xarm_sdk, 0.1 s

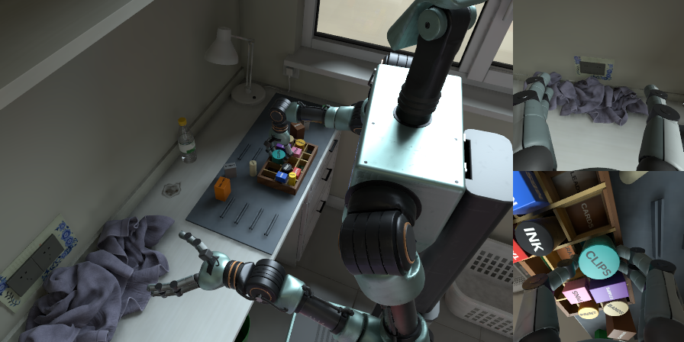R 417 -467 64, 0 -2 -100, 93 -38 1, 46, tips 0 -32 145, 12 31 146, -12 31 147. L 482 247 393, 98 0 -19, 0 -100 0, 126, tips 0 75 145, 12 -74 147, -12 -74 147. Base. Camera 143 615 1210, 22 -63 -74, -95 -31 -1
right.set_servo_cartesian([416.8, -467.0, 64.4, 179.5, 0.8, 67.9])
right.set_gripper_position(310)
right.move_thumb(0.0, -32.0, 145.4)
right.move_index(11.5, 31.2, 146.4)
right.move_middle(-11.5, 30.9, 146.5)
left.set_servo_cartesian([481.5, 247.0, 393.3, 179.4, -78.9, 0.4])
left.set_gripper_position(850)
left.move_thumb(0.0, 75.1, 145.4)
left.move_index(11.5, -74.1, 146.5)
left.move_middle(-11.5, -74.1, 146.5)
base.move(0.0, 0.0, 0.0)

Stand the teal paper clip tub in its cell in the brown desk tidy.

right.set_servo_cartesian([416.5, -467.2, 63.3, 179.5, 0.8, 67.9])
right.set_gripper_position(213)
right.move_thumb(0.0, -29.0, 145.4)
right.move_index(11.5, 29.3, 146.4)
right.move_middle(-11.5, 28.9, 146.5)
left.set_servo_cartesian([481.5, 247.0, 393.2, 179.1, -78.9, 0.7])
base.move(0.0, -0.1, 0.0)
